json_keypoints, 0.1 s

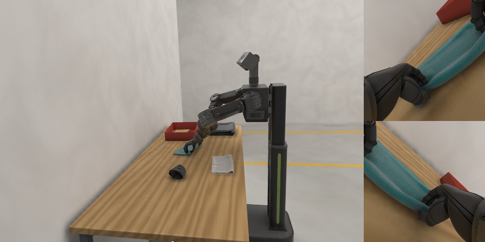R 477 -109 17, 14 -2 -99, 97 -18 14, 14, tips 14 30 102, 18 55 104, 3 58 104, -11 57 102, -23 59 92. L 510 75 15, 13 -2 -99, -97 18 -13, 13, tips 14 -31 101, 18 -56 104, 3 -59 104, -11 -56 102, -23 -59 92. Base. Camera 141 1895 676, 22 -95 -22, -98 -21 -6
{"right": {"points": [461.0, -106.1, 135.5, 461.0, -105.7, 14.3, 493.9, -111.9, 19.0], "thumb": [13.6, 30.4, 101.7], "index": [17.8, 55.3, 104.3], "middle": [3.3, 58.4, 104.2], "ring": [-10.6, 56.7, 102.1], "little": [-22.9, 58.5, 91.9]}, "left": {"points": [494.6, 78.2, 134.0, 494.3, 78.3, 12.8, 526.6, 72.4, 17.3], "thumb": [13.6, -31.4, 101.2], "index": [17.7, -55.8, 104.0], "middle": [3.1, -58.5, 104.3], "ring": [-10.6, -56.4, 102.2], "little": [-23.0, -58.8, 92.1]}, "base": [0.0, 0.0, 0.000]}

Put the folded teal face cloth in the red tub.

{"right": {"points": [465.1, -106.7, 134.8, 469.0, -107.1, 14.2, 493.9, -111.8, 17.7], "thumb": [13.6, 35.4, 100.7], "index": [17.8, 51.2, 103.5], "middle": [3.3, 54.4, 104.2], "ring": [-10.6, 52.7, 102.1], "little": [-22.9, 54.5, 91.9]}, "left": {"points": [497.3, 77.3, 133.3, 500.6, 76.6, 12.7, 525.6, 72.1, 16.1], "thumb": [14.2, -35.0, 100.7], "index": [17.7, -50.8, 104.0], "middle": [3.1, -54.5, 104.3], "ring": [-10.6, -54.3, 102.2], "little": [-23.0, -54.8, 92.1]}, "base": [0.0, -0.1, 0.000]}
